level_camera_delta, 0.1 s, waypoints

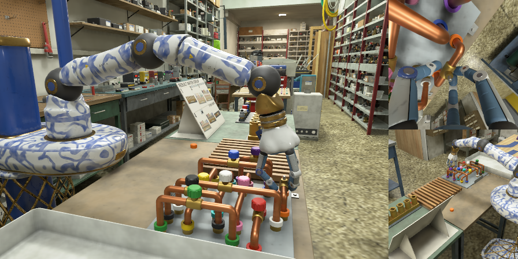R 225 288 600, 27 96 -9, 92 -29 -27, 20, tips 0 -35 146, 8 5 146, -9 5 145. Base. Camera 338, 0 24 97, 100 1 0

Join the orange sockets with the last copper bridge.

R495485500500500500523t500502500i514507500m486508500 B500500500
